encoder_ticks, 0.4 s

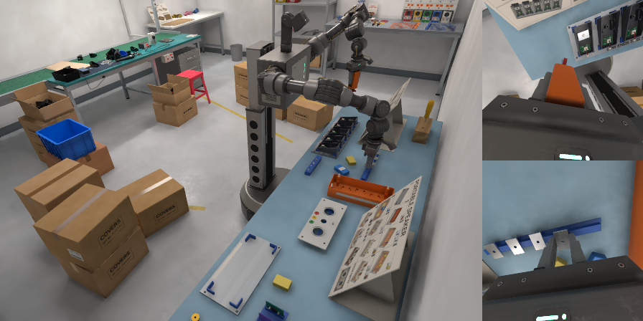R joints 101 23 -126 70 -64 20 -40, 632 -293 48, 0 -1 -100, -4 -100 1, 25. L joints 133 37 -110 134 -71 29 152, 391 235 245, 0 0 -100, -55 -83 0, 42. Torso joints 678. Base. Camera 765 -1593 931, -46 68 -57, 85 52 -6
3199,2313,620,2844,1321,2270,1595,25,3556,2470,796,3573,1238,2373,3783,42,678,0,0,2048

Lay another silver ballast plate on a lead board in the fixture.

3257,2315,701,2951,1236,2260,1800,14,3557,2471,797,3573,1237,2374,3781,32,678,0,0,2048
